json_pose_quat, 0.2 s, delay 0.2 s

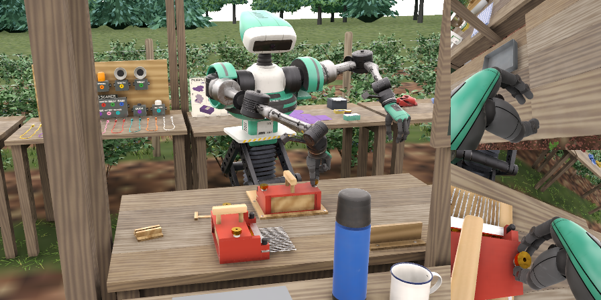R 553 -70 941, 0 0 -100, -78 63 0, 23, tips 15 27 125, 24 64 125, 6 65 125, -9 40 66, -22 39 60. L 432 378 1008, 0 1 -100, -100 -8 0, 32, tips 15 -23 124, 24 -70 126, 6 -70 125, -10 -40 66, -21 -39 59. Base. Camera 1879 -911 1505, -90 35 -28, 37 93 -3
{"right": {"position": [0.553, -0.070, 0.941], "rotation": [0.001, -0.431, 0.902, 0.001], "gripper": 0.023, "thumb": [0.015, 0.027, 0.125], "index": [0.024, 0.064, 0.125], "middle": [0.006, 0.065, 0.125], "ring": [-0.009, 0.040, 0.066], "little": [-0.022, 0.039, 0.060]}, "left": {"position": [0.432, 0.378, 1.008], "rotation": [0.005, -0.735, 0.678, 0.005], "gripper": 0.032, "thumb": [0.015, -0.023, 0.124], "index": [0.024, -0.070, 0.126], "middle": [0.006, -0.070, 0.125], "ring": [-0.010, -0.040, 0.066], "little": [-0.021, -0.039, 0.059]}, "base": [0.000, 0.000, 0.000]}

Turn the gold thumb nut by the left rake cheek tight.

{"right": {"position": [0.554, -0.070, 0.940], "rotation": [0.001, -0.365, 0.931, 0.001], "gripper": 0.005, "thumb": [0.016, 0.039, 0.122], "index": [0.023, 0.059, 0.124], "middle": [0.006, 0.059, 0.124], "ring": [-0.009, 0.040, 0.063], "little": [-0.021, 0.039, 0.057]}, "left": {"index": [0.024, -0.071, 0.125], "middle": [0.006, -0.071, 0.125], "ring": [-0.010, -0.040, 0.065]}}
